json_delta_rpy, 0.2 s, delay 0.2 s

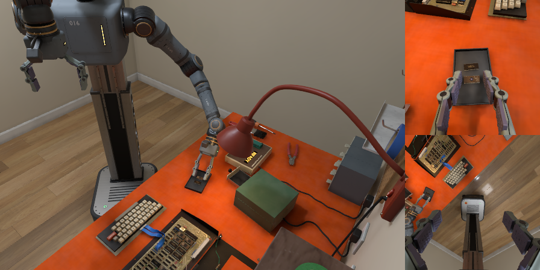R 606 22 1327, 0 0 -100, 0 -100 0, 106. L 436 427 787, 62 -39 -68, -53 -85 1, 40. Camera 1295 289 1704, -77 12 -62, 13 99 4

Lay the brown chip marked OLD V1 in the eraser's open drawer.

{"left": {"grip": 0.25}}
